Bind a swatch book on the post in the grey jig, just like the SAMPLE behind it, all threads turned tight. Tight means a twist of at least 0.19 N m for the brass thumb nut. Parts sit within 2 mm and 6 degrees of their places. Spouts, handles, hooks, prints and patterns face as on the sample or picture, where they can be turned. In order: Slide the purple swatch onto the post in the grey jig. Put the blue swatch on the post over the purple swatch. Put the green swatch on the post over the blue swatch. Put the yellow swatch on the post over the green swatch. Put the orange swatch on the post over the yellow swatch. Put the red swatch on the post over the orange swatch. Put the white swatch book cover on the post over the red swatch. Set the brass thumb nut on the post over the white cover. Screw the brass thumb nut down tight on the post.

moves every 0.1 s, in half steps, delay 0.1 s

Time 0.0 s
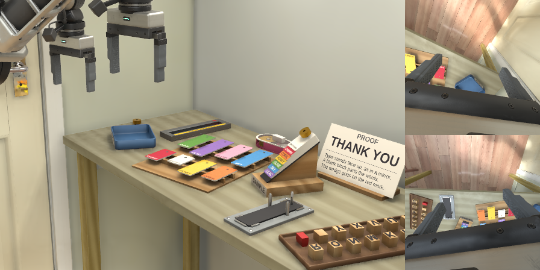C519 R467579561500600500420500560110e458514490 L421603632500600500420500560110e350545645

hold
B501500498
B503500491
B505500483
B508500474
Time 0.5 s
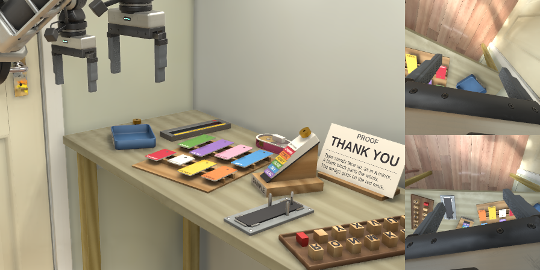C519 R468579559500600500421500562110e458514489 L423603631500600500421500562110e351545645

B510500466
R500500498 L502500500 B513499458
L502500498 B515499451
B517499444
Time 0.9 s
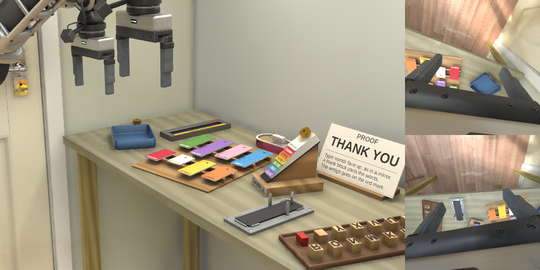C519 R473579550500600500429500570110e455514482 L436603627500600500429500570110e365545648

B518499438
B520499433
B522499429
B523498425
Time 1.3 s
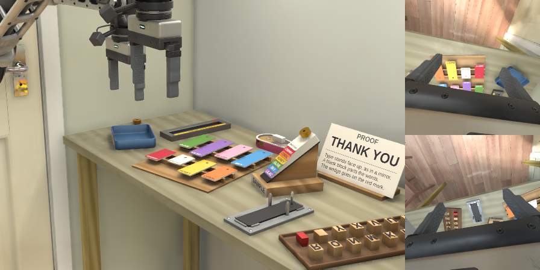C519 R479579532500600500444500583110e449514469 L458603615500600500444500583110e391545650

B523498422
R500500498 L500500498 B524498420
R500500498 B524498419
B524498420
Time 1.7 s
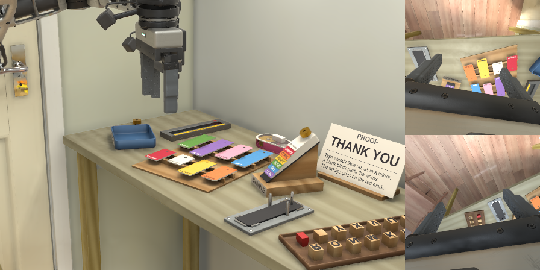C519 R481579509500600500465500594110e437514456 L481603594500600500465500594110e424545645

B524499421
B524499422
L500500500 B523498425
B521498429
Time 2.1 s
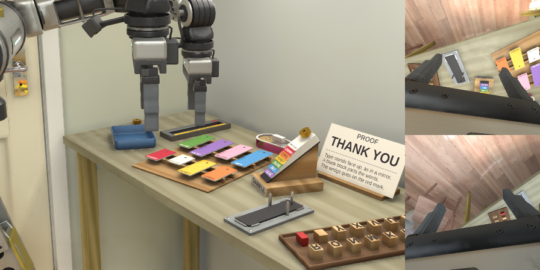C519 R478579487500600500489500599110e423515446 L499603570500600500489500599110e456545632

B520499433
B519499439
B517499445
B514499451
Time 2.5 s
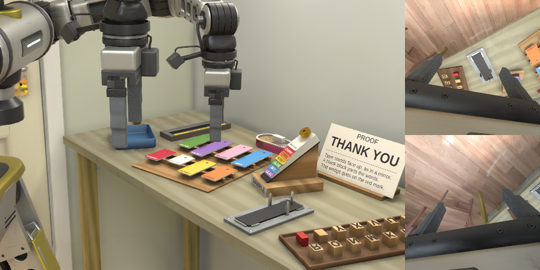C519 R472579469500600500509500600110e409515440 L508603546500600500509500600110e480545615

B512500458
R500500502 L500498502 B510500467
B508500475
L500500502 B505500483
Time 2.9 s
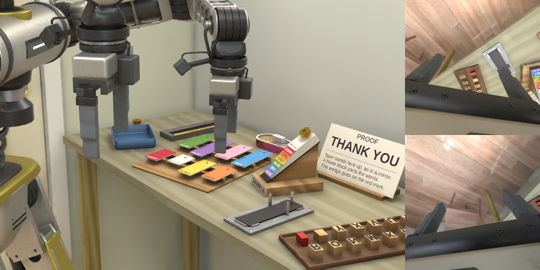C519 R467579460500600500521500598110e399514438 L512603532500600500521500598110e493545602

L500500502 B503500491
R500498502
hold
hold
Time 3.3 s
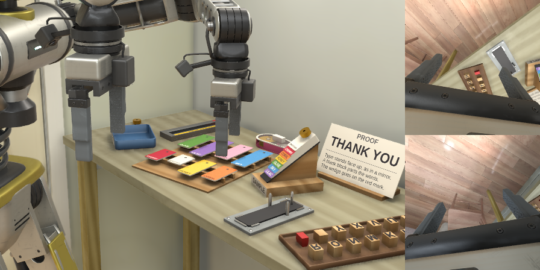C519 R466579458500600500523500597110e397514437 L512603529500600500523500597110e496545599

hold
L500500500500492500500
L500500500500454500500
L500500500500412500500
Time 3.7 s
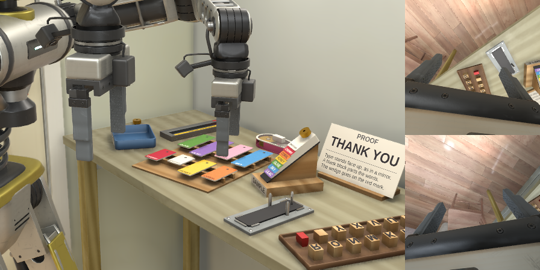C519 R466579458500600500523500597110e397514438 L512603529500600500516500599110e496545599

L500500500500394500500
L500500500500390500500
L500500500500390500500e496484498
L500500500500390500500
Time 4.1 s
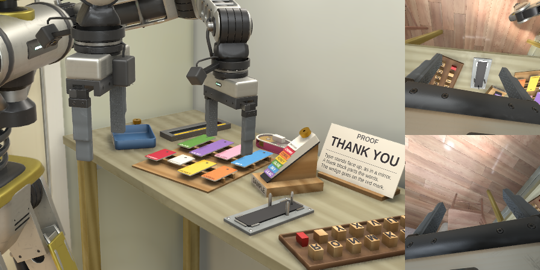C519 R466579458500600500523500597110e397514438 L512603529500600500441500581110e495543599

L500500500500390500500
L500500500500392500500
L500500500500392500500
L500500500500390500500e492478495
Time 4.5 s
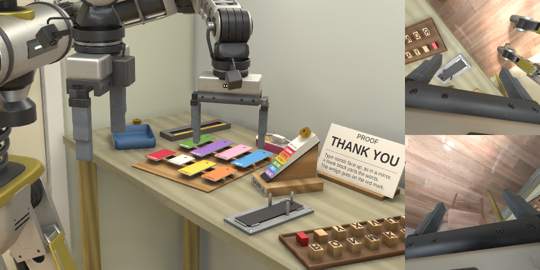C519 R466579458500600500523500597110e397514438 L512603529500600500401500511110e495540598

L500498500500390500500
L500498500500390500500
L500500500500390500500
L500500504500396500500
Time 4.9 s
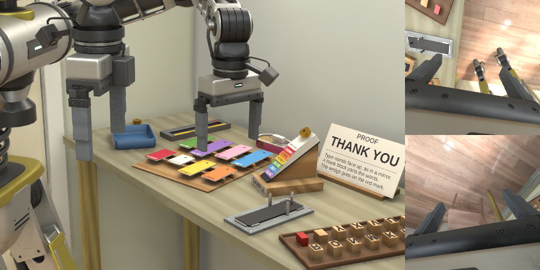C519 R466579458500600500523500597110e397514438 L512603529500600500426500433110e493536597

L500498522500430500500
L501496546500466500500
L504494575500478500500
L506492595500476500500
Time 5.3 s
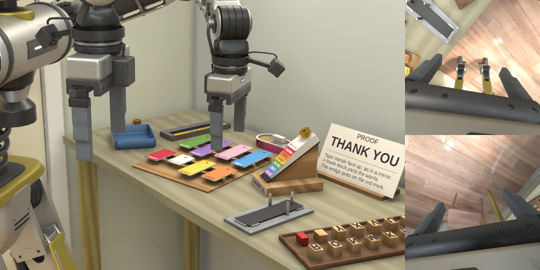C519 R466579458500600500523500597110e397514438 L513603534500600500461500408110e492533602

L505494605500472500500e481484593
L505496607502472500500
L503496607502472500500
L505498605500472500500
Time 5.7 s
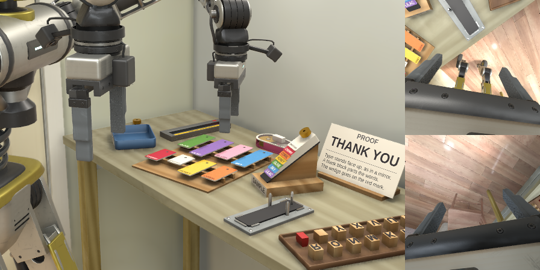C519 R466579458500600500523500597110e397514438 L514601559500600500484500401110e488530622

L505502605500472500500
L505504605502472502500
L505506605502472502500
L505506605502472500500
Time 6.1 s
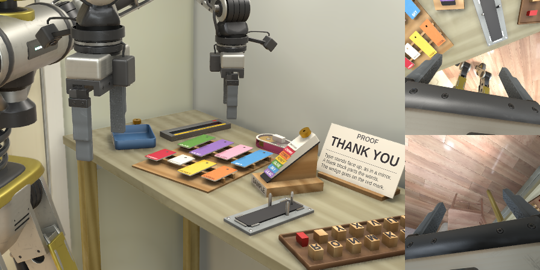C519 R466579458500600500523500597110e397514438 L515602582500600500505500400110e481533642

L503508605500472500500
L505510605500472500500e451550569
L505514605502472500500e452556561
L505516607502470500500
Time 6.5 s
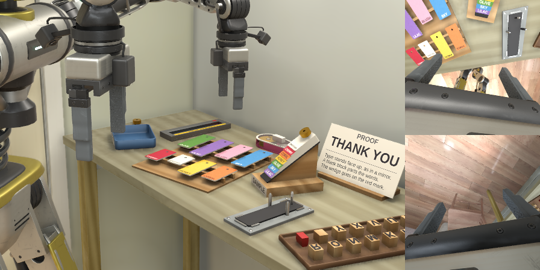C519 R466579458500600500523500597110e397514438 L516604606500600499527499404110e470541658

L505516605502470500500
L506518603502472500500
L506520603500472500500
L504522603500472500500
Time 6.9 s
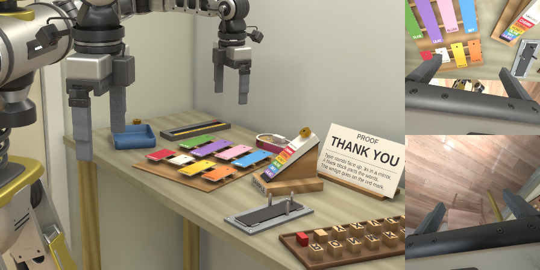C519 R466579458500600500523500597110e397514438 L518608629500600500548500412110e459551668

L504524603502472500500
L506524601502472500500
L506526601502472500500
L504526597502472500500
